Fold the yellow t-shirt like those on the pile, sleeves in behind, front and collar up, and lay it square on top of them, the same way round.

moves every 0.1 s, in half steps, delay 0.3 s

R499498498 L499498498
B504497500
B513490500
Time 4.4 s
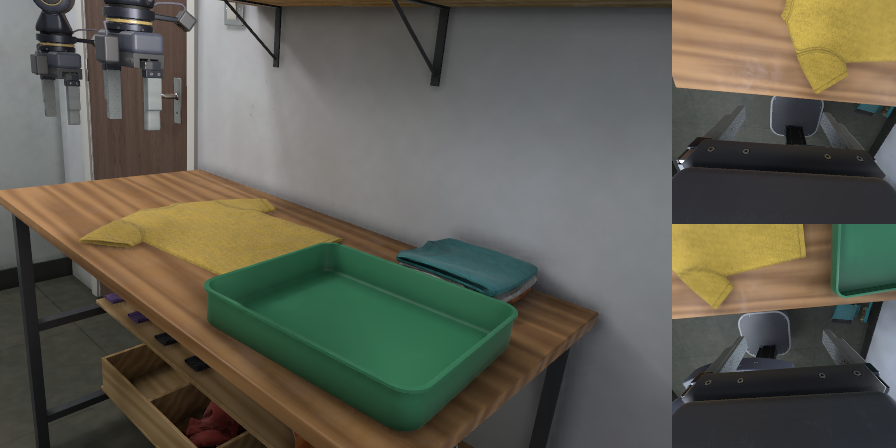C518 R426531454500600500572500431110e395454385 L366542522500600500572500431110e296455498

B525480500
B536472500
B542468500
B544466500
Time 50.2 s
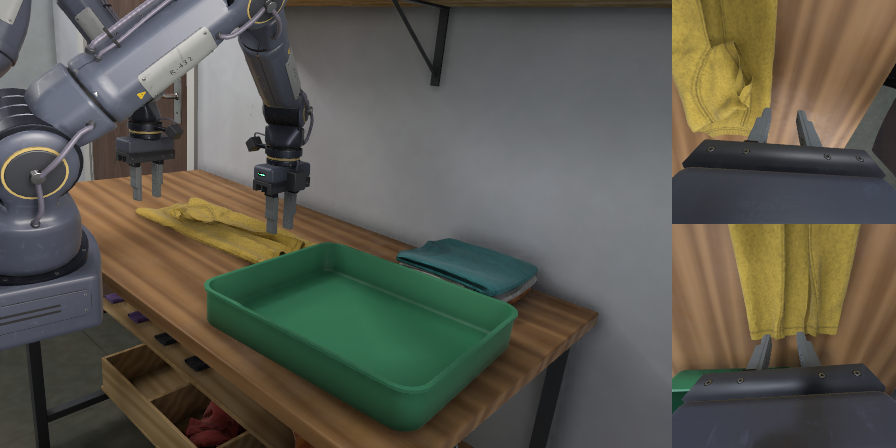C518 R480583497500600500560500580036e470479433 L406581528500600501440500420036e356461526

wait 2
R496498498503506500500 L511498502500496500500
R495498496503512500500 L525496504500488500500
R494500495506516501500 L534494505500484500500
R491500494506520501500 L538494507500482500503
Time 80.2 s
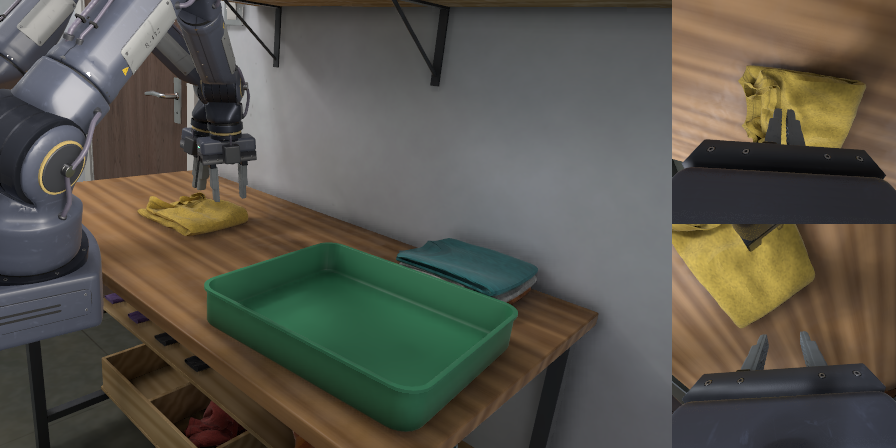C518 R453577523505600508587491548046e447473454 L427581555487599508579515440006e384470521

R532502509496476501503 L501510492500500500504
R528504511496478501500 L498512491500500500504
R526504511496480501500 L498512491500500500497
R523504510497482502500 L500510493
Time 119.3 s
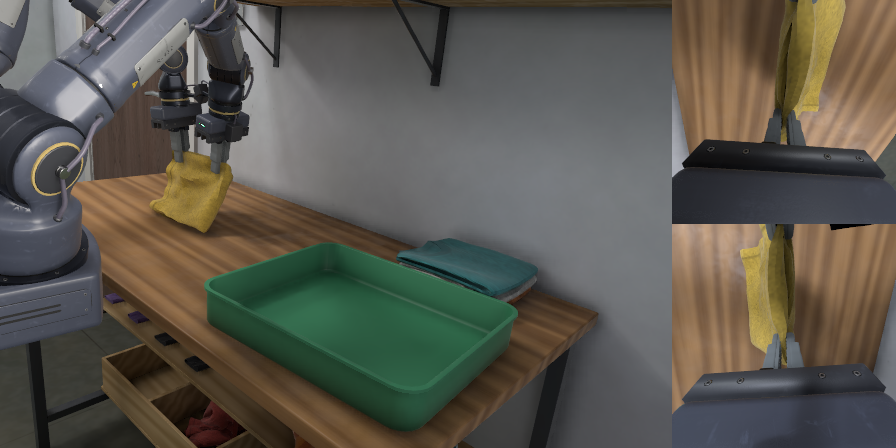C518 R441564539490597523560487579007e450475454 L415565561511599507439512421007e349463530

R512462489518502487500 L514462489518502487500
R522462486519500486500 L523462488519502486500
R531464484521502484500 L530464487521502484500
R537466482521502484500 L536468485522502483500
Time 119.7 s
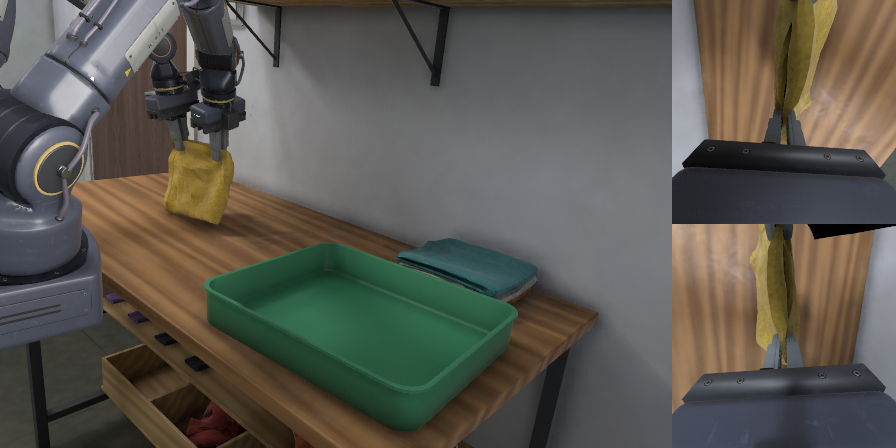C518 R443557537499594534559473576007e446468446 L417557559520596518441526424007e344459524

R537470482520502483500 L539470485521502484500
R541476484520502483500 L542474486520502483500
R541482484518502484500 L539482485520502483500
R541484484519502486500 L542486486519502486500
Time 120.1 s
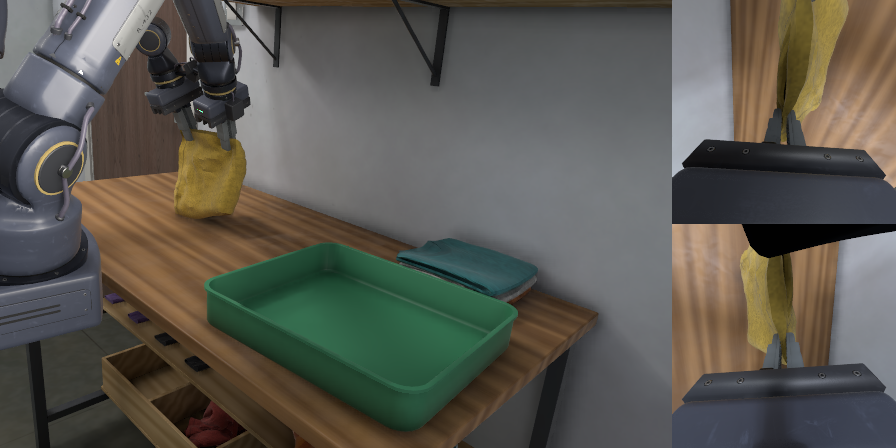C518 R450550534510587548556455570007e444461437 L425550556531590532444544430007e342457519

R541486484519502486500 L543488487518502487500
R542490486516502485500 L544488489516502485500
R542492489515502486500 L543490490515502486500
R543492490513502488500 L544492489513500488500
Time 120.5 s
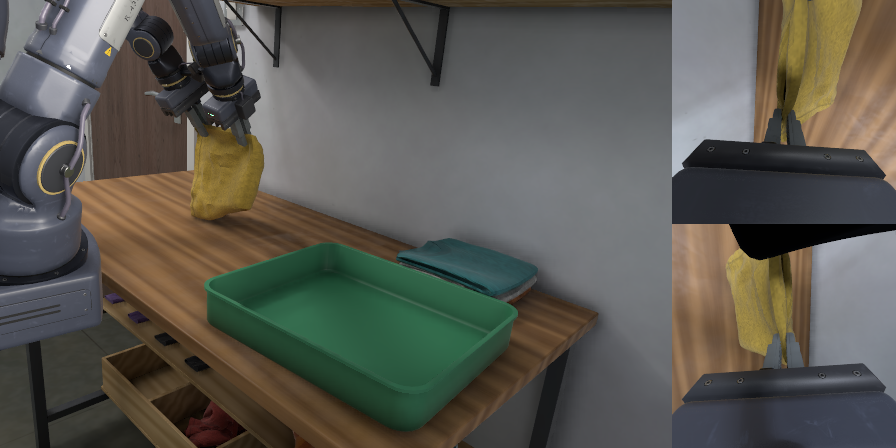C518 R459546531520578560551440562007e440458431 L434547554541580543449559438007e346456517

R543494490513502490500 L544494489513500488500
R541494491513502490500 L541494491514502489500
R537496492510502490500 L538494494513502490500
R531496491508502491500 L532496496508500491500
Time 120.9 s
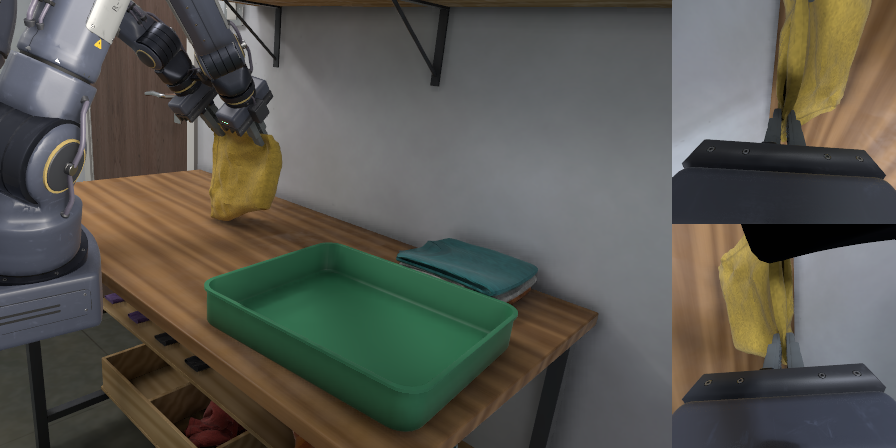C518 R468545529527570567546430555007e436456430 L444546552549572550454570445007e353456516

R525498494508502494500 L525496496507500492500
R515496496 L515498496
R505498496503500498500
hold
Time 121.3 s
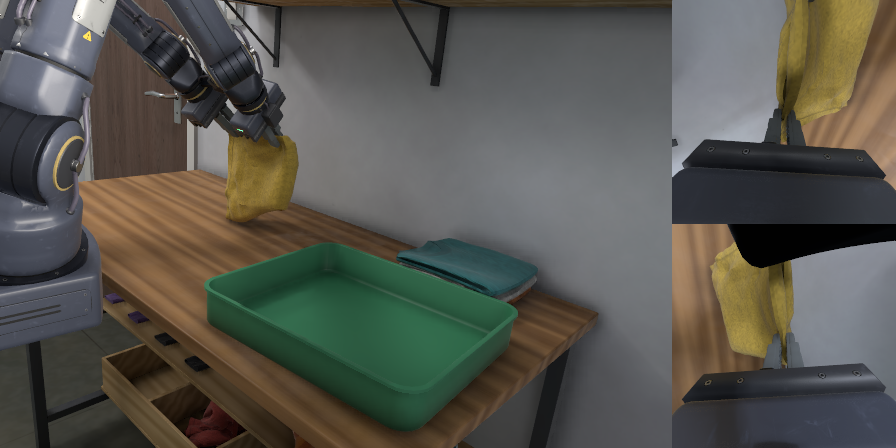C518 R475545528531563571542424549007e429456435 L451545551553565555458576450007e359457516

hold
hold
hold
hold
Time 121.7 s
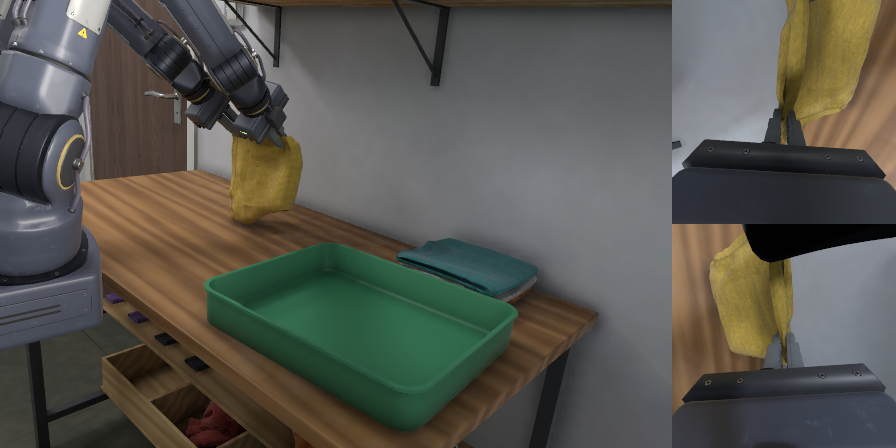C518 R476545528532562572541423548007e427456436 L452545551553564555458576451007e360457516

L497498500
hold
hold
hold
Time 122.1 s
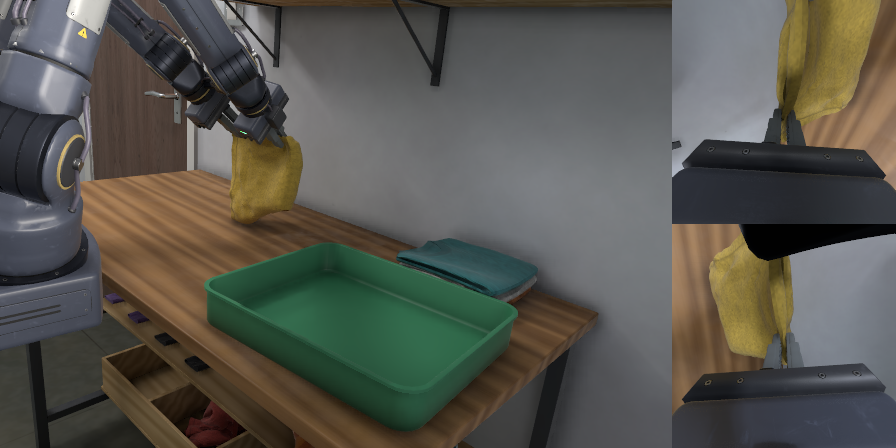C518 R476545528532562572541423548007e427456436 L452545551553564555458576451007e360457516

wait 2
R512498509 L509500506504502499500
R523500518 L522500513
R531502521502500499500 L533502520503500498500
R534502522505500496500 L535502523504500495500
R536504525505500496500 L536504525506500495500
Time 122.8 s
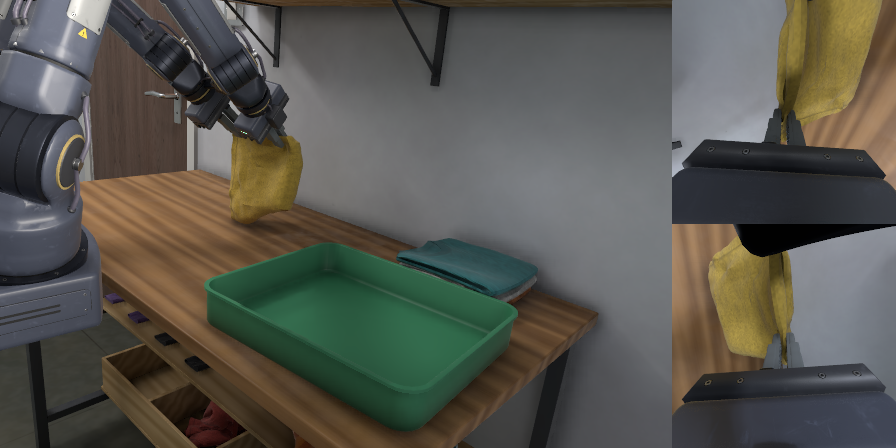C518 R478545529532562572541423548007e431457436 L453546552554563555458577452007e362458517

R539506525504500495500 L539504525506500495500
R541508524505500496500 L541506524505500496500
R541508524505500496500 L539508525504500495500
R541510524506500495500 L539510525505500496500
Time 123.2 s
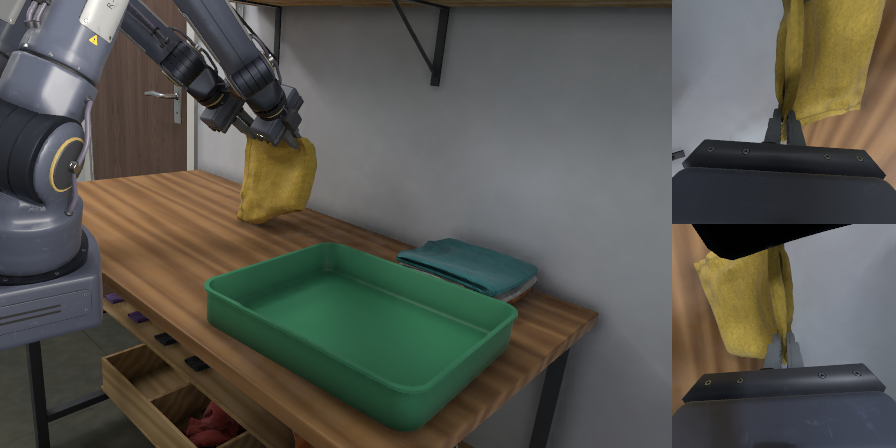C518 R485546535533560573540421547007e435460442 L461547558555561557460580455007e369462520

R538510524506500495500 L538512524505500496500
R536514521504500495500 L536514521506500495500
R534514515504500495500 L532516516505500494500
R528516511505500496500 L527516510504500495500
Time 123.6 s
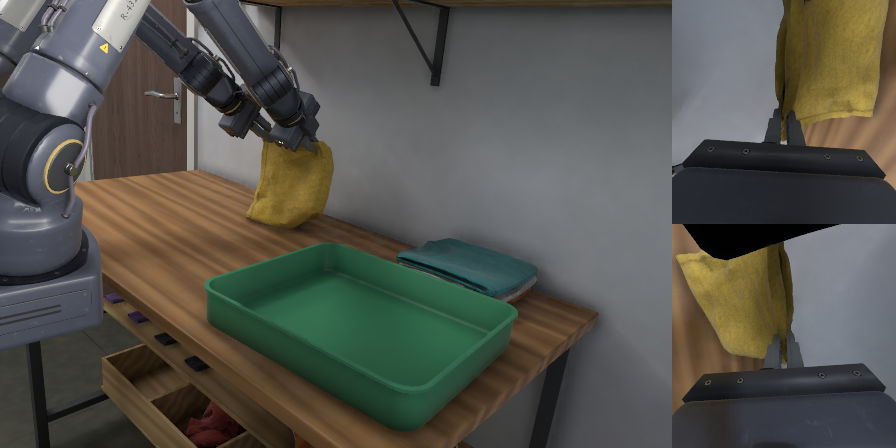C518 R494549540535556575537418544007e439465448 L470549563557558559462582457007e377466522

R525518506505502496500 L523518508505500496500
R517522502505500496500 L517520502505500496500
R512524499505500496500 L513526498505500496500
R511530494505500496500 L511530494505500496500
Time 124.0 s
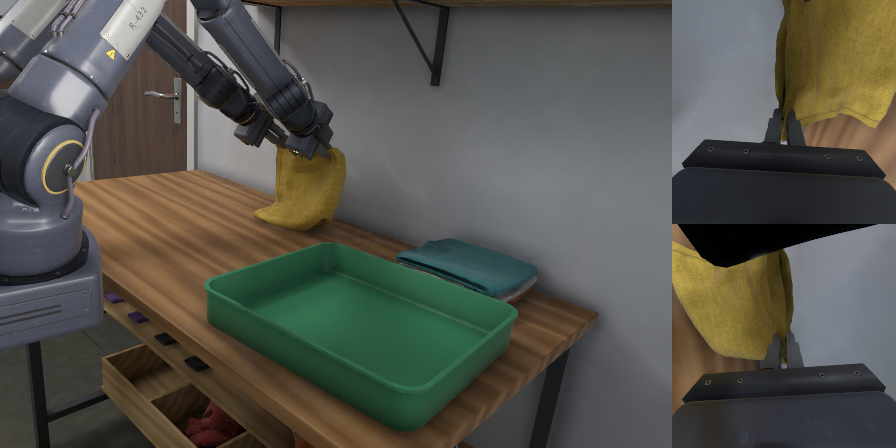C518 R502552544536553577535416542007e441470454 L477553567559554560465584459007e383471524

R509534496505500496500 L509532496505500496500
R505532494 L505530494
R500526490 L500526490
R488518477 L488518477
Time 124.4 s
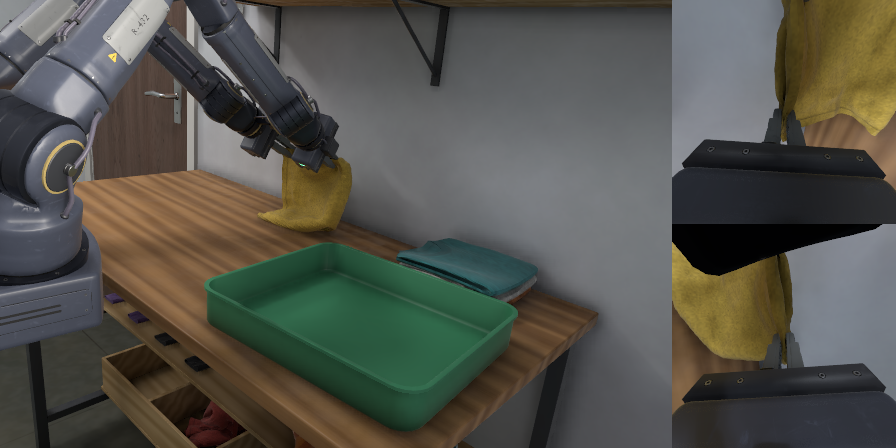C518 R504559544537550578533414539007e440475461 L480559567560551562467586462007e388476526

R473514465 L473516465
R463510455 L463512455
R460512450e468492507 L459512453
R459516453e469494509 L461514452
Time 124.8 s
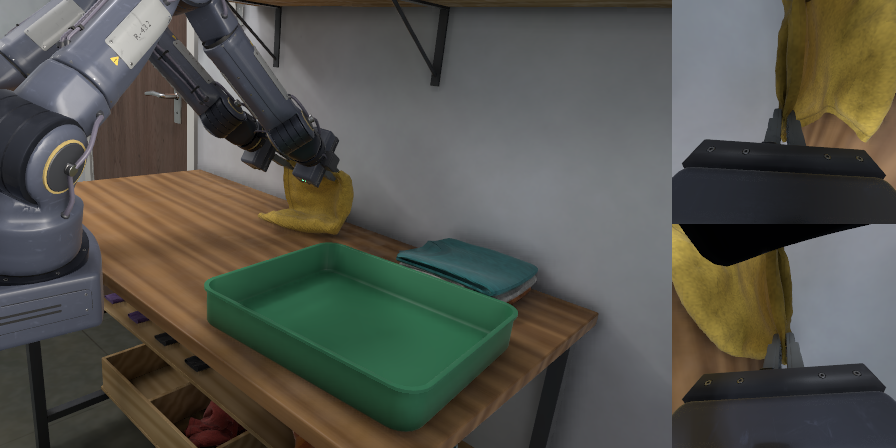C518 R504564540538549578533414538007e438476463 L479565563560550562467587462007e390478527

R463518458e479498506 L465516457
R468520461 L467518460
R469520463498500501500 L468522461498500501500
R468522461 L469524463
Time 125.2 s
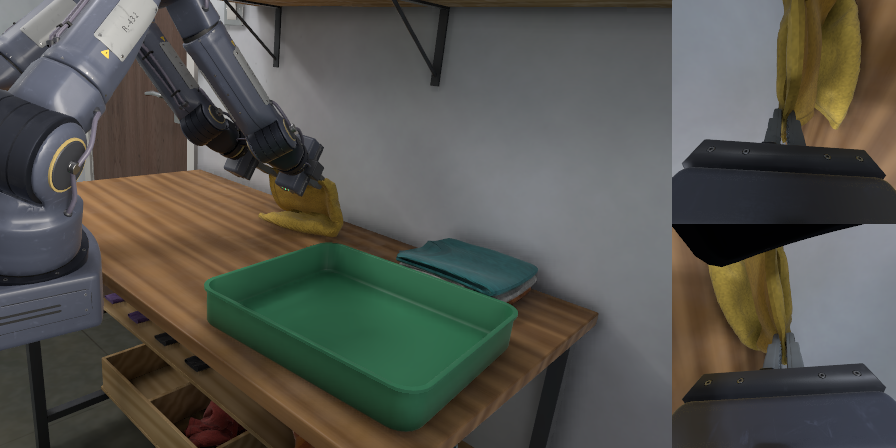C518 R495567531538549578533414538007e432474464 L471568554560550562467587463007e389476525

R471520464498500501500 L472522466498500501500
R472522466497500502500 L470520467497500502500
R473520468 L473518468497500502500
R474518469498500501500 L474518469497500502500
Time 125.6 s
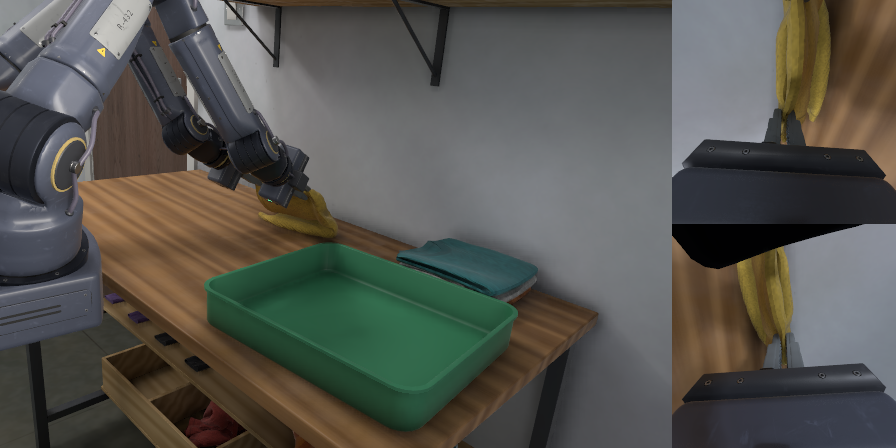C518 R489572523538550578533414539007e430474465 L464573546560551562467586462007e390477525

R477516472497500502500 L477518472
R478516474497500502500 L478516474498500501500
R479514476497500502500 L481514474498500504500
R480514477 L482512476
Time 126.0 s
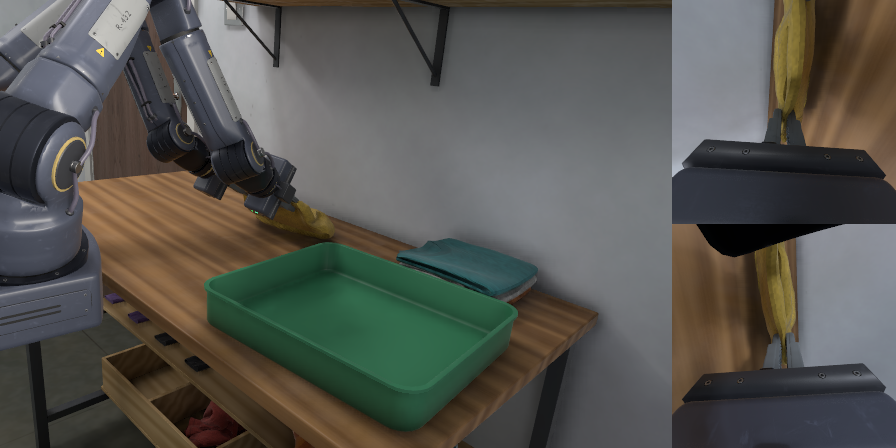C518 R484576516537552577535415541007e429475466 L459577539559553561465585460007e392478524

R483512480498500501500 L482512479498500501500
R483512480497500502500 L484512482497500502500
R487510482 L487510482
R488508484500500503500 L487508482498500501500
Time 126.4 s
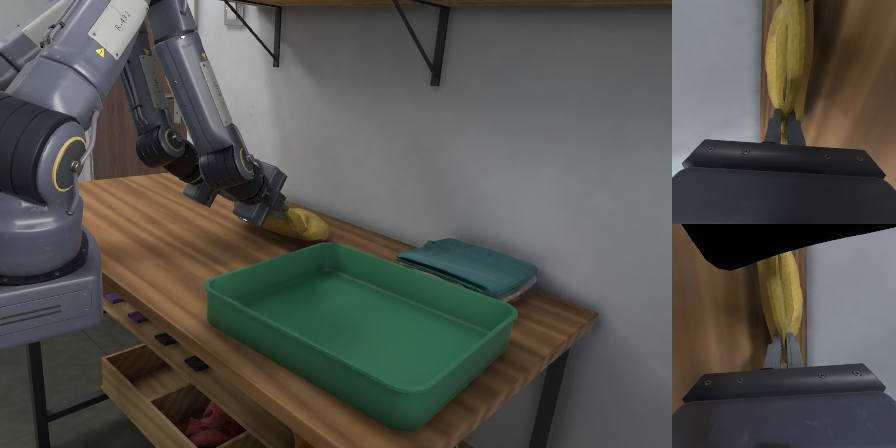C518 R479580511536554576536417543007e428476467 L455580534558555560463583459007e394479523

R489508486498500504500 L488508484498500501500
R490506487 L490508487498500501500
R492506489 L493506490498500501500
L495502494
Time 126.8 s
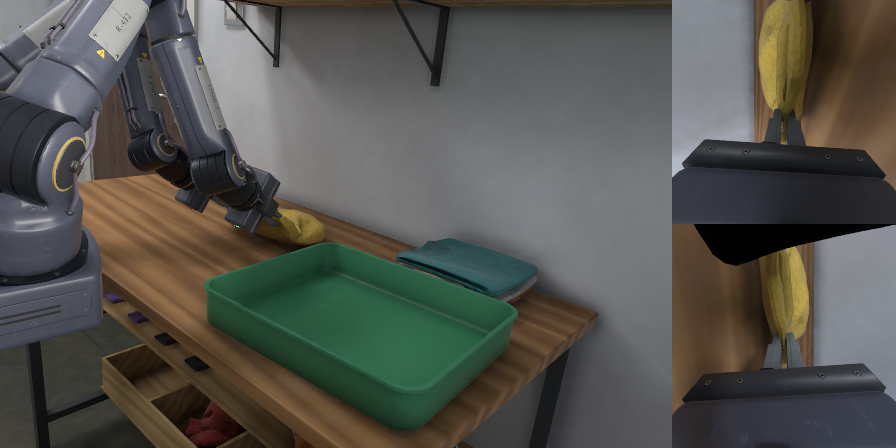C518 R477582508535556575538418544007e428476467 L452583531557557559462582457007e395480523

R498500497
hold
hold
hold
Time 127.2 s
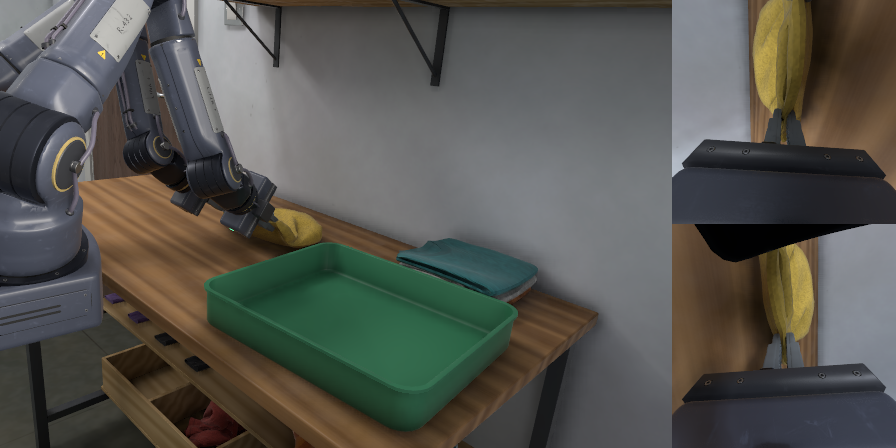C518 R475583506534557575538419544007e429476467 L451584529557558558461581456007e395480523

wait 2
R495502494498500501500 L496504495498500501500
R492506489495500504500 L493508490495500504500
R489510488495500504500 L489510488495498504500
R487512490495500504500 L486510491495498504500
R484512489494500505500 L483512490495500504500
R481512492494500505500 L481512492494500505500
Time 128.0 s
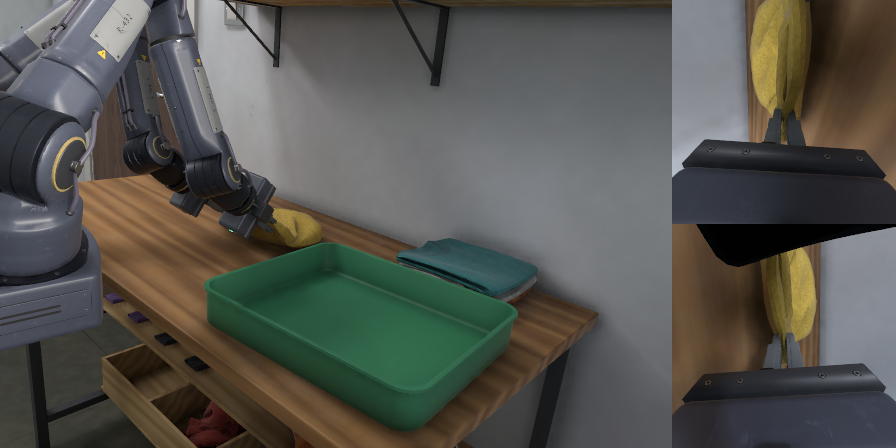C518 R475584505534559573540421546007e429476467 L450585528556561557460579454007e395480523

R481512494495500504500 L482512493494500505500
R481512494495500504500 L482510496495500504500
R482508499495500504500e486502505 L480508500497500502500
R481504504e482500506 L481504504497500502500
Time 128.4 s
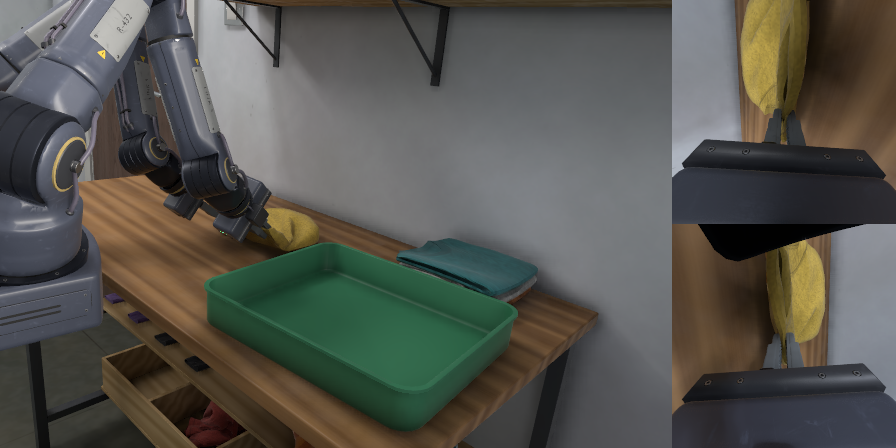C518 R471587503532563571542424549007e428476467 L447588526553565554458576451007e395480524

R477502512497500502500e479500506 L477502512497500502500
R473502518 L472502519497500502500
R465500524497500502500 L465502524
R462500529 L462502529500500503500
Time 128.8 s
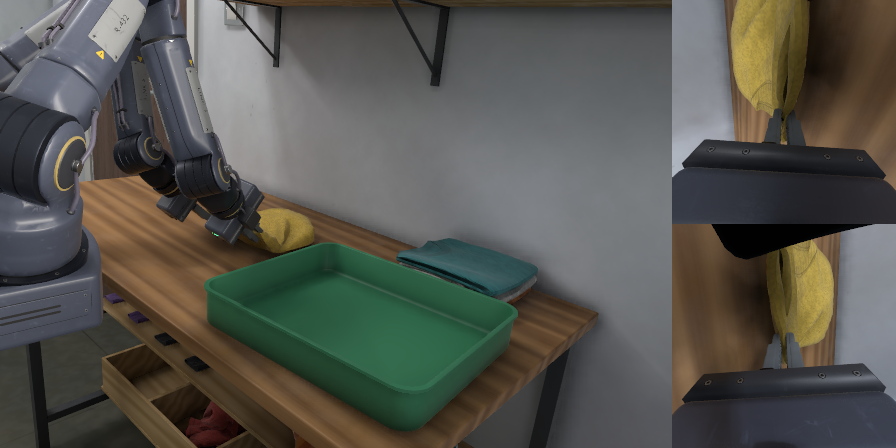C518 R467589504530566569544426552007e424476468 L443590527552567553456574449007e393480526

R458500534498500501500 L458500534
R455502537498500501500 L455500537498500501500
R452500539 L453500538497500502500
R452500539498500501500 L453500541
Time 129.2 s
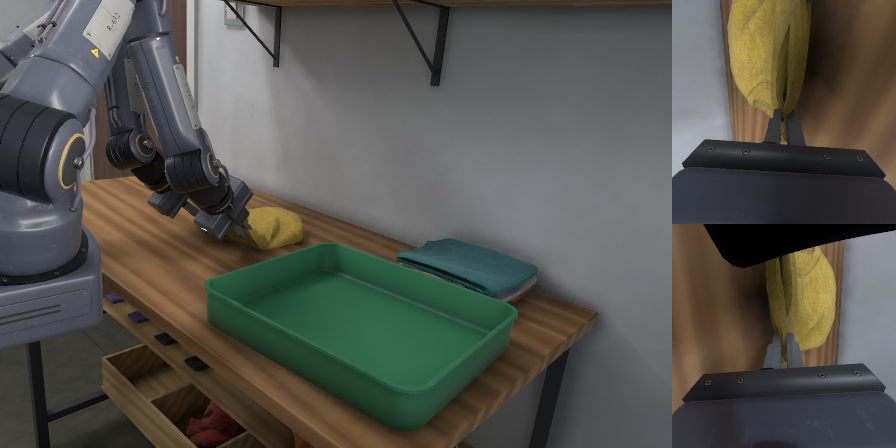C518 R460590510529568568545428553007e416476470 L436590533551569552455572448007e387479531

R455500537 L453500538
R457500535500500503500 L457500535
R460498533 L459500531498500501500
R465500527 L465500527e464492509
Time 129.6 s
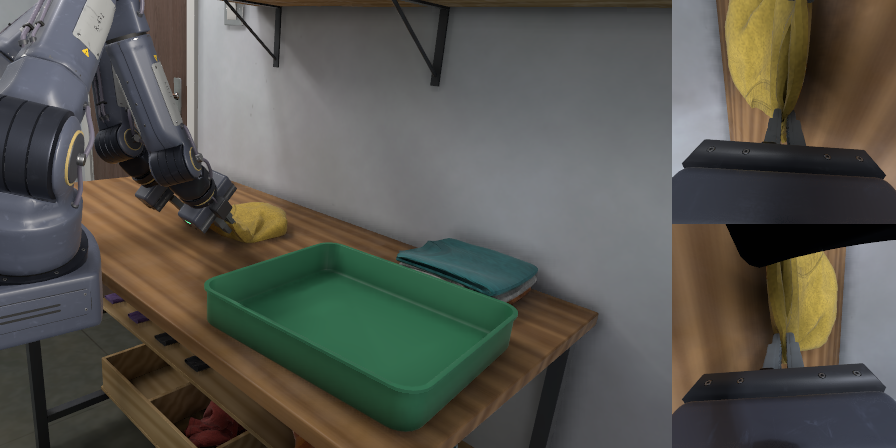C518 R450590518529569567545429554007e406477470 L426591542550570551454571447007e377478537

R468500521 L468500521e473494508
R475500514 L474498515e476498508
R477498510 L477500510e472504516
R481500504 L482500506e468510521
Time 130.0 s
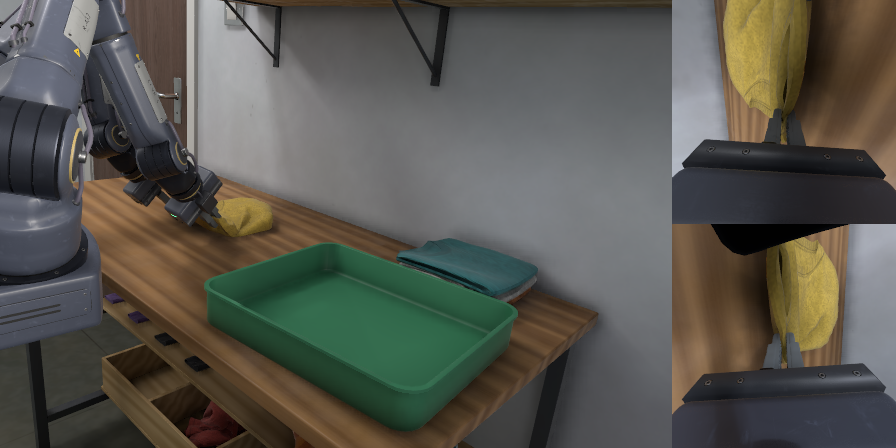C518 R442590525528569567546430554007e398478470 L417591548550571550454571446007e369476540

R482500503 L482500503e465512524
R484500499 L483498500e464516525
R486500498 L484498499e464516522
R488500497 L489498498e469514519
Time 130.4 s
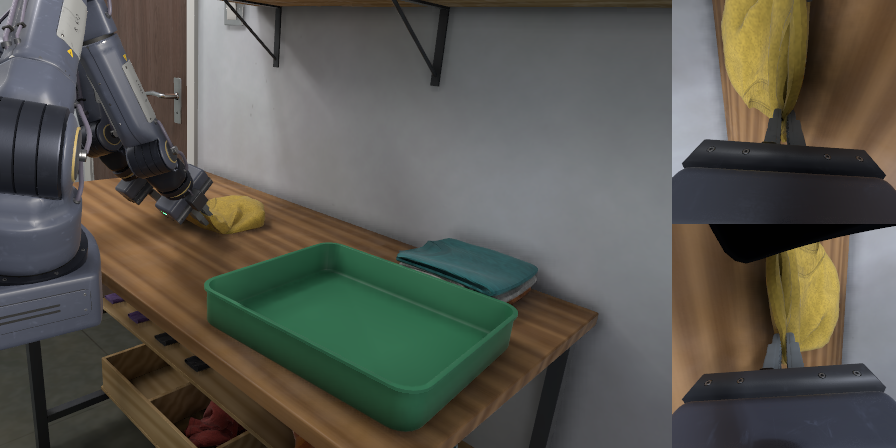C518 R437590528528569567546429554007e394479470 L413591551550571550454571446007e362478544

R490500497 L490500497e475512514
R492498496 L492500496e481510512
R495498496
L499498498
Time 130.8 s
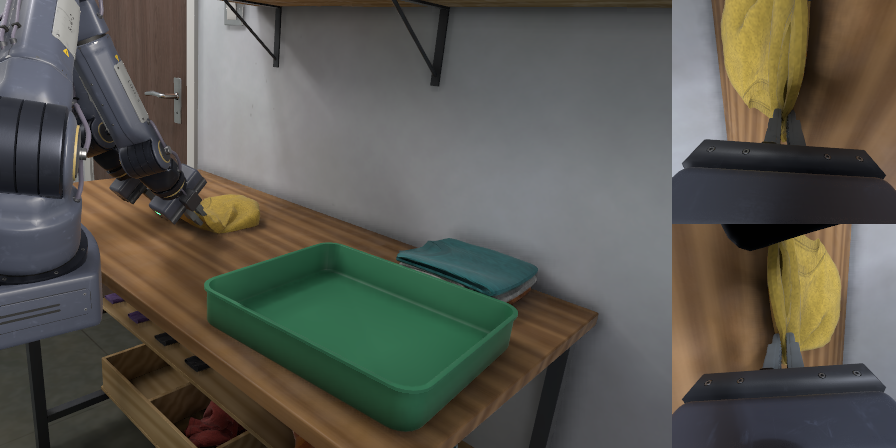C518 R434591528528569567546429554007e391479470 L410591551550571550454571446007e355481548

hold
hold
R499498498500500500511 L499498498500500500511
R499496498500500500523 L499496496500500500523
L499496496
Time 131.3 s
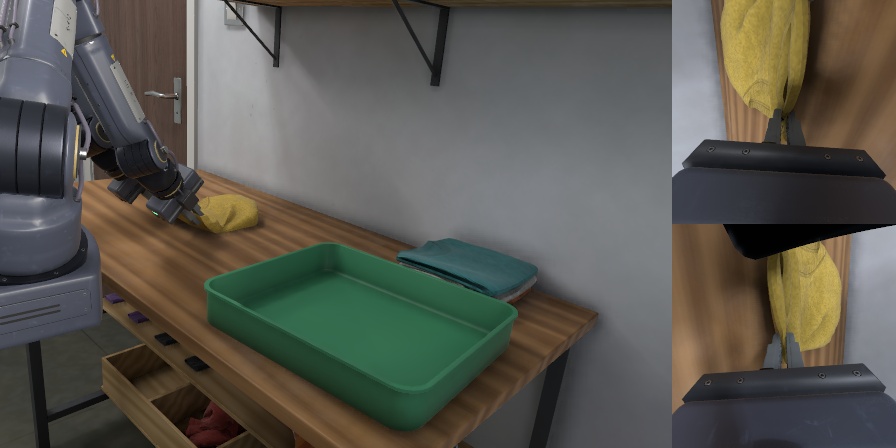C518 R433591528528569567546429554007e390479469 L409591551550571550454571446007e354481549

R500494497500500500525 L500494497500500500525
L498494497
R497496492 L495496494
R488498484495500504500 L488498484496500505500
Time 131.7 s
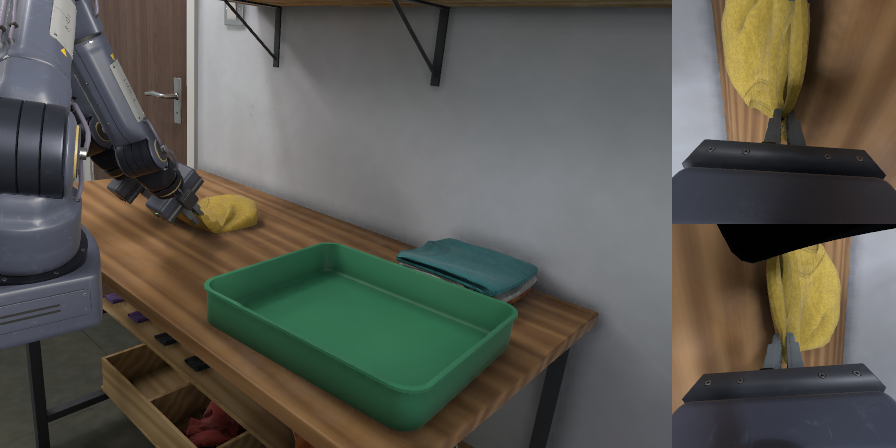C518 R433590528528569567546430554007e390479469 L409591551550571550454571446007e354481549

R480500477492500509500 L479500476492500509500
R474500472487500512500 L476498471488500511500
R471498469484500515500 L471498469484500515500
R470492467483500518500 L471492469482500519500
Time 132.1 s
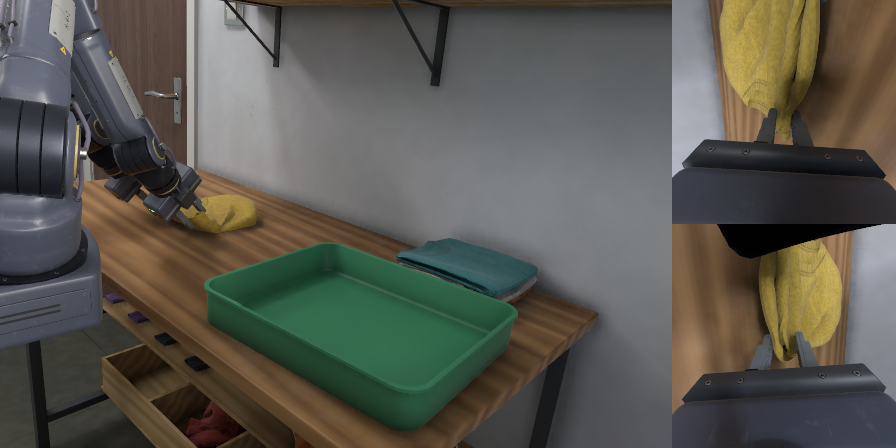C518 R431590525526572564548433556032e391476467 L406591548548574548452567444032e353479547

R473486468480500520500 L471486472480500520500
R478474474480500520500 L465476484480500520500
R483466480480500517500 L460468497482500519500
R488468487485500514500 L468468504485500514500
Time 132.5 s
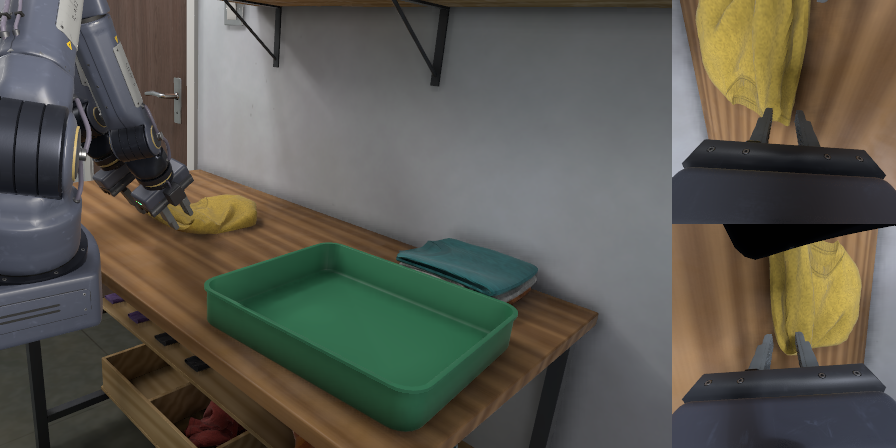C518 R425589519516583554556447564032e401468461 L400589542537585537444553436032e349469538

R494476492490500510500 L481474504489500508500e497466440
R499480496493500508500 L485482506492500509500e503476455
R499480496493500508500 L488482507493500508500e495484466
R496480495493500508500 L486480508495500506500e480492480
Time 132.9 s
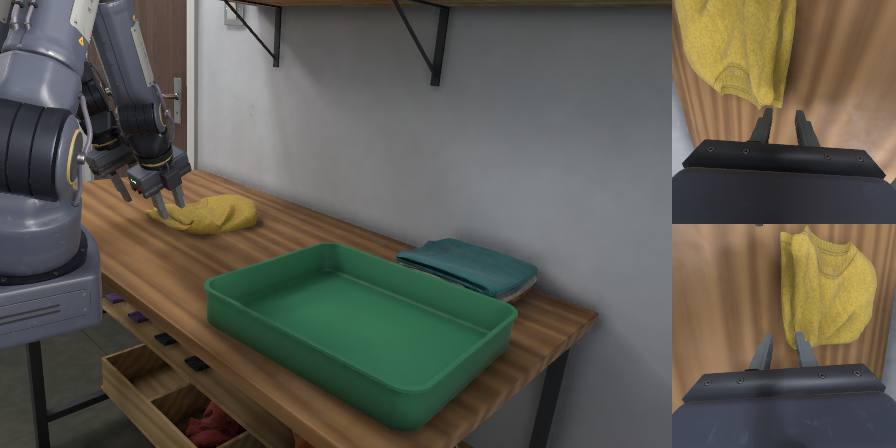C518 R422583516507589545561461569032e412462453 L394583543529592528439540431032e345458522

R496478495493500508500 L484478509493500508500e467496490
R498470497490500510500 L478470514490500510500
R499466498490498510500 L480468513488500511500
R499478498494500505500 L486478505490500507500
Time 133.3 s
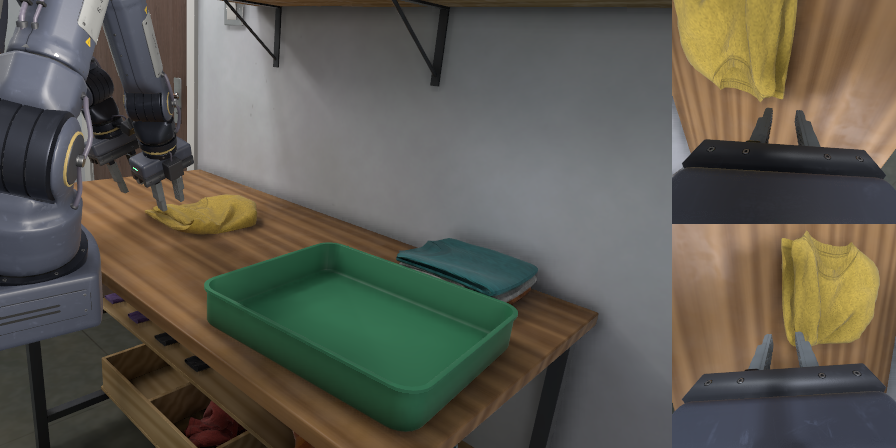C518 R422579516502592540563468571032e419460448 L391579545524594523438533429032e341456517

R500494497497500502500
hold
hold
R499498498
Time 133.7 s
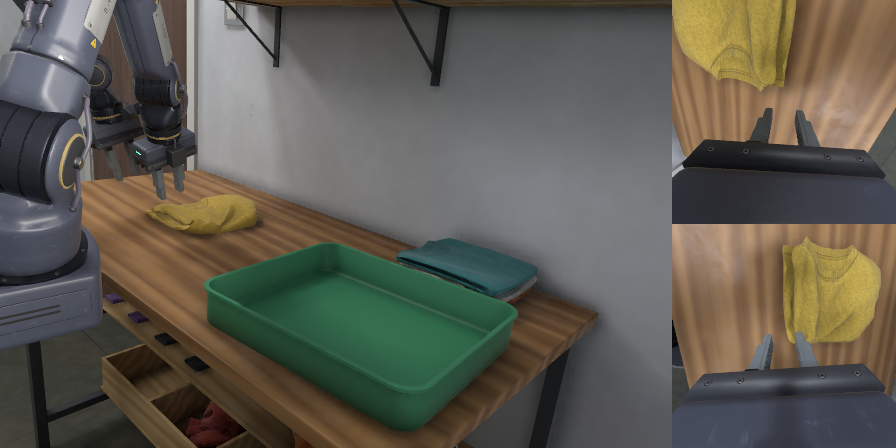C518 R422574516498594535564474573032e424459445 L388575547519597517436526427032e334456516

hold
R499498498502504499500 L505498504500498500500
R502498499502510499500 L513498510499494498500
R502498499500514500500 L516496515499488498500
R501496502500516500500 L520496520499486498503
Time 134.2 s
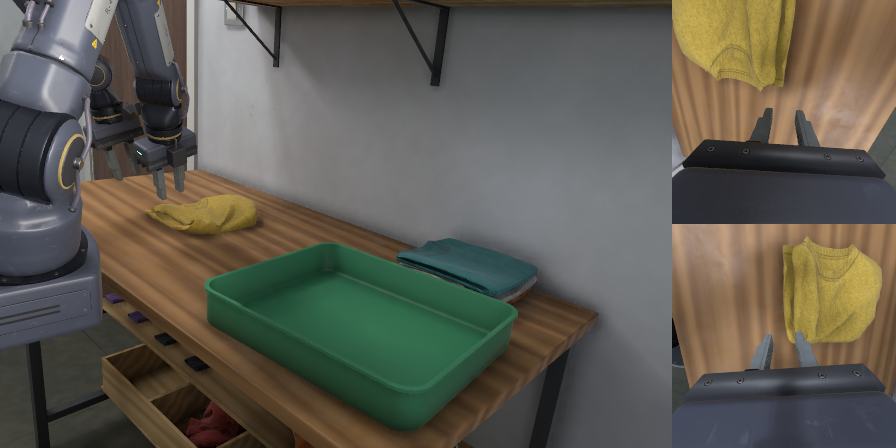C518 R422574516498594535564475572032e423459445 L388575547519597517436525427032e335456516

R503496500502518499500 L524496522497486500500
R501498502502520499500 L525496524496484498500
R500498503502522499500 L526496525496482498500
R501498504502522499503 L528496527496480498504
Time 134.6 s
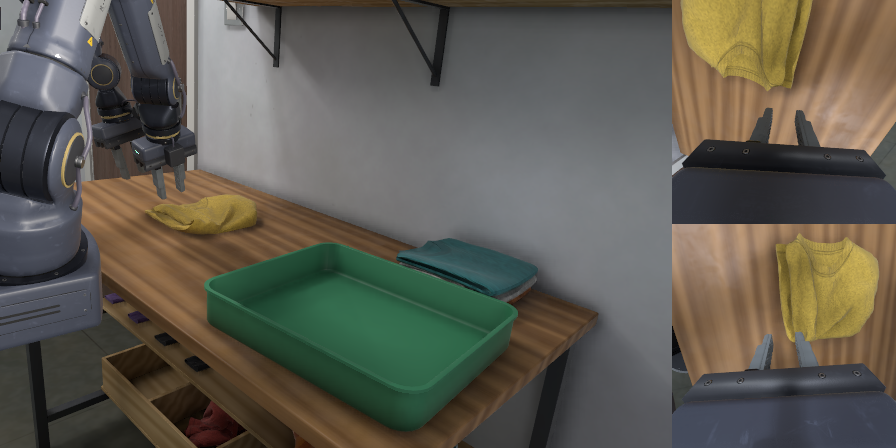C518 R422574516502594535571474565032e418458446 L392575552518597518443525422032e338457519

R501498504502524499500 L530498527496478498500
R499498506502526499500 L532498529498478497500
R499496508500528497500 L530498530496478498500
R499496508499530498500 L531496531496476498500
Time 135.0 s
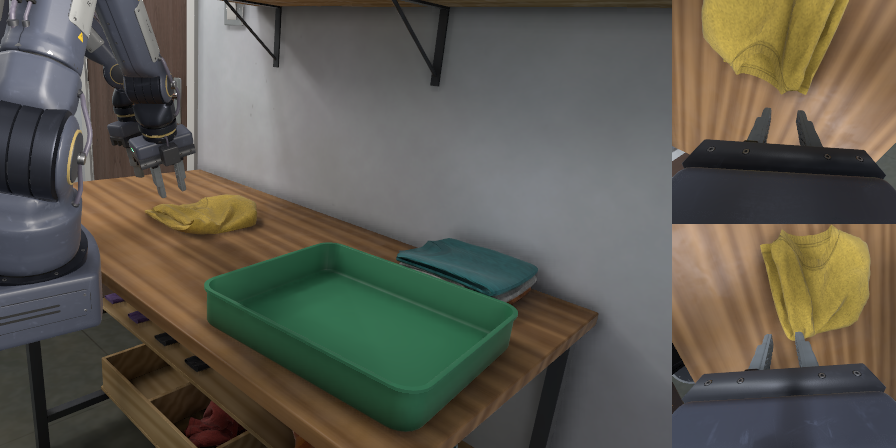C518 R423574517508593535581473552032e410459447 L398574558517597517455523414036e344459523

R497498510500530500500 L533496530496476498500
R497500510502530499500 L533498527496476498503
R498498507502522499500 L522498519498482497500e516512518
R498498501 L508498507499492498500e495510516
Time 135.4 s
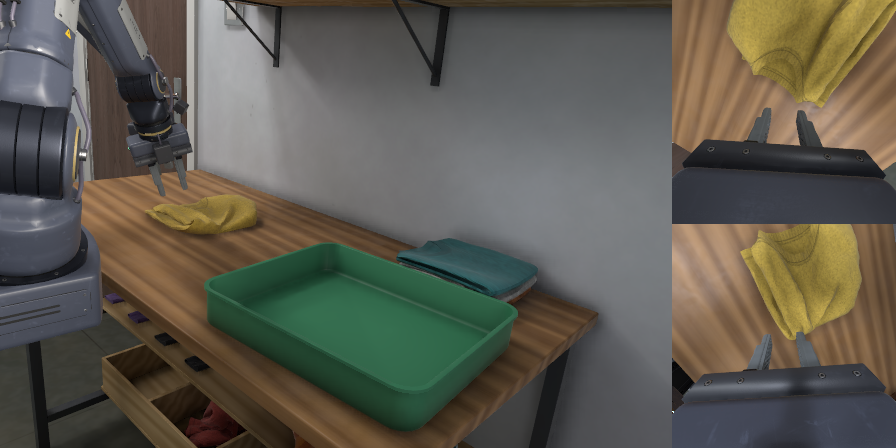C518 R422573520517593532590472534035e400461450 L405574565516597516471520406036e350461527

Le483510518
Le480510517
R500498500502502499500 L502498499500498500500e483510518
R498500504502512499500 L513498510499488498500e500514517
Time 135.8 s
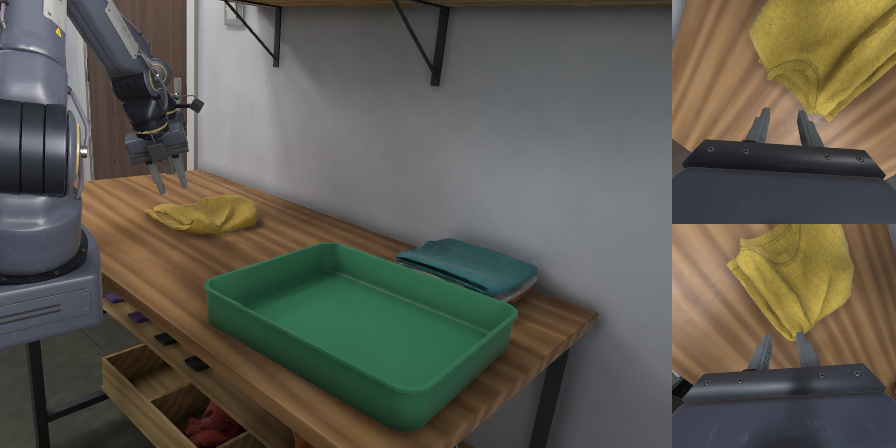C518 R422573521521593530593472522035e395462451 L409574568515598516482518403039e350464530

R497500510502524499500 L526498521498478497500e518514517
R495498514504530502500 L532500523496474498500
R494498515508530504500 L532500523495472496500
R493502518509530506500 L534502519496472495500
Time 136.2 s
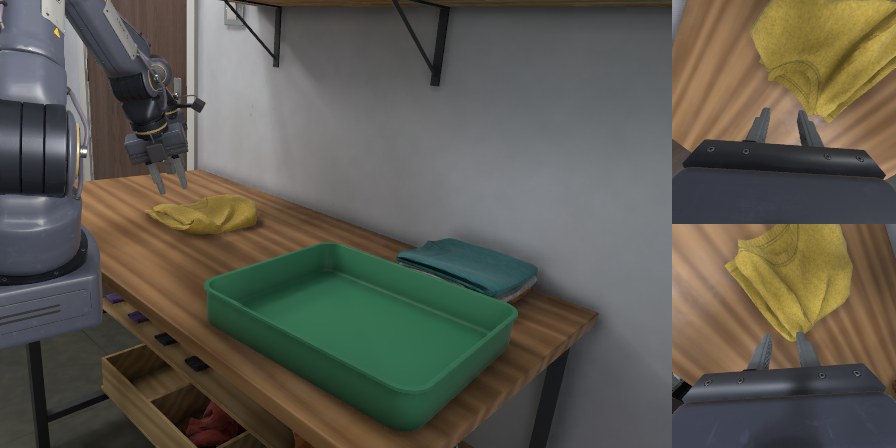C518 R422573522523593530594471516035e391464452 L411574570515598516488518402039e350466534

R491504522512528506500 L538504514498472494500
R488506524512528506500 L543506510498472494500
R486506525512526506500 L542508509496472495500
R486508528512526506500 L540510507496472495500
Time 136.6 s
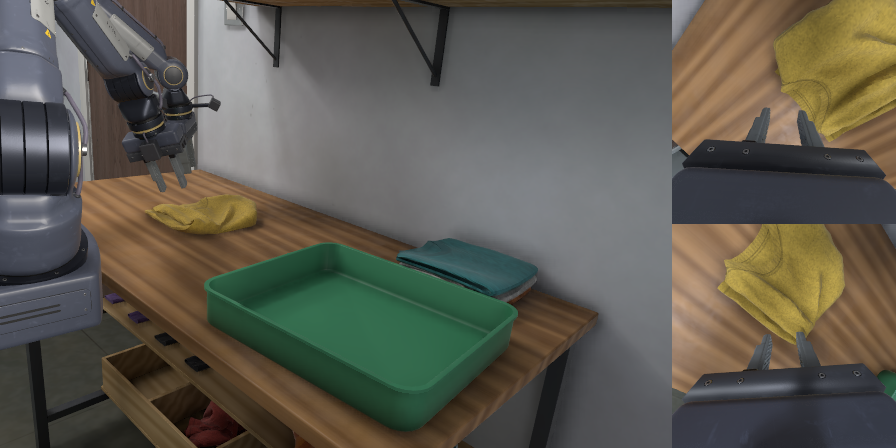C518 R420574526527592529596474493035e385468455 L418575575514598516508515401039e356469537

R484508529515526506500 L541510504496472495500
R484510529512524506500 L535510503496474495500
R484510529512524506500 L533510500498474494500
R486512531512524506500 L526510501498474494500
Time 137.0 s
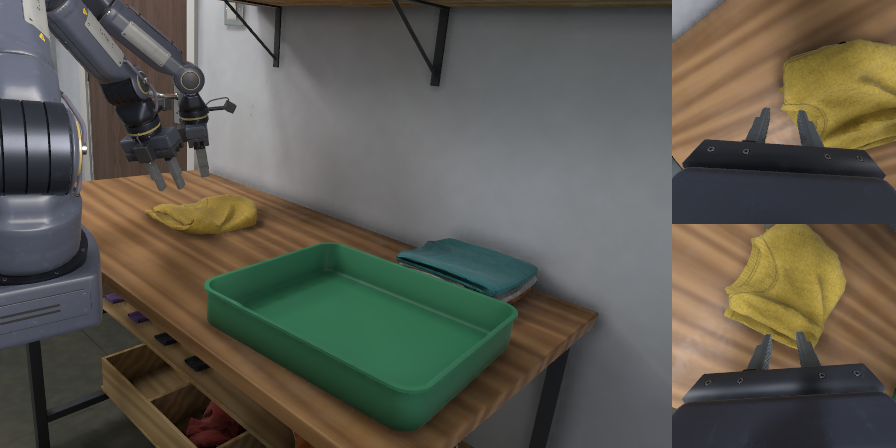C518 R418576532529590531594480472035e379473458 L427577578514598516529511405039e364473538

R483512530512522506500 L522508499496478495500
R483512528511522504500 L517508500498482497500
R483512528508520504500 L513508500499484498500
R485512526508518504500 L510506500499488498500
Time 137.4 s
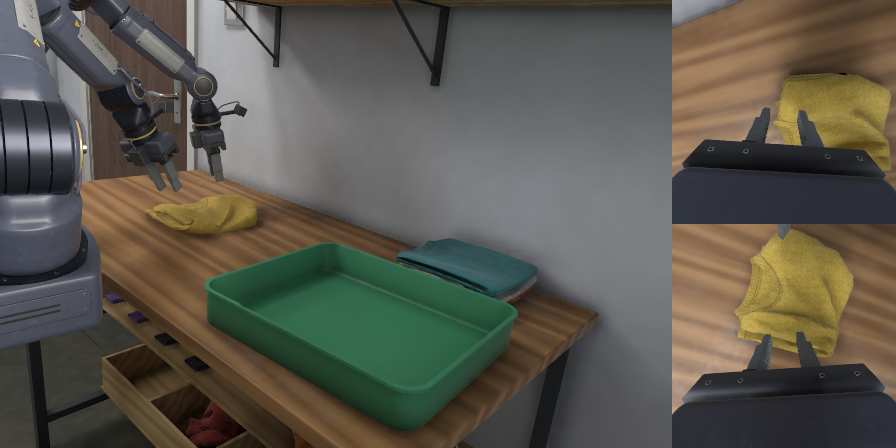C518 R414578539531589534588487454035e373479461 L434579578515598516547507412039e370476539

R488510527509518506500 L507506500499490498500
R486510525508516504500 L506506498499490498500
R488508521508514504500 L506506498499492498500
R488508517507512502500 L503504498500494497500
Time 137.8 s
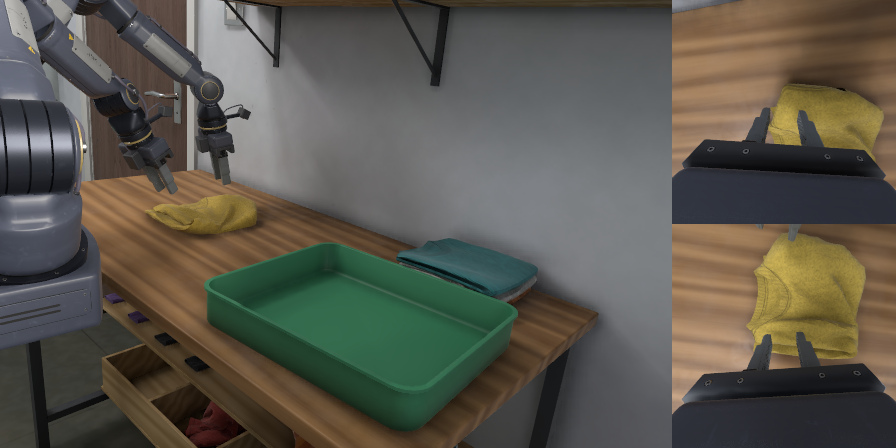C518 R411581546533588535580493441035e368487465 L436581579515598516557505418039e373477539

R491506514507510502500 L500504497500494497500
R494502509504506502500 L500500497
hold
hold
